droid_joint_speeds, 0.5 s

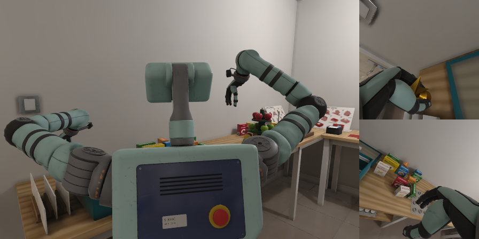R joints 127 94 -60 105 143 -124 87, 455 -299 413, 0 0 -100, 100 0 0, 51, tips 12 7 104, 18 71 105, 4 71 105. L joints 101 79 -80 81 101 -110 125, 622 455 172, 0 0 -100, -41 -91 0, 19, tips 13 -22 104, 17 -53 105, 3 -54 105. Torso joints 155. Base. Camera -426 106 479, 97 -19 -15, -19 -98 1

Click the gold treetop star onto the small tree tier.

[-0.01, 0.00, 0.00, -0.01, -0.01, 0.01, -0.02, 0.36, 0.000, 0.000, 0.000, 0.000, 0.000, 0.000, 0.000, 0.000, 0.000, 0.00, -0.01, 0.00, -0.01, 0.00, -0.01, 0.00, 0.94, 0.000, 0.000, 0.000, 0.000, 0.000, 0.000, 0.000, 0.000, 0.000, 0.000, 0.021, -0.036, 0.000]
